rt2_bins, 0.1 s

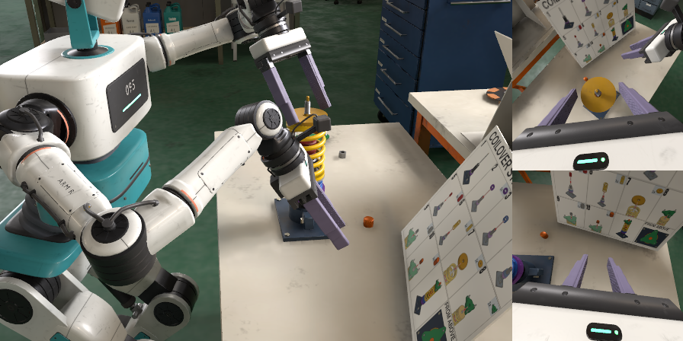R 582 -169 122, 54 8 -84, 13 -99 -1, 48. L 508 54 267, 45 -28 -85, -53 -85 0, 102. Base. Camera 574 -985 670, -15 87 -46, 99 16 -2

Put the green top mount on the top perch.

0 128 128 128 128 128 128 160 124 131 131 128 128 128 53 128 128 128
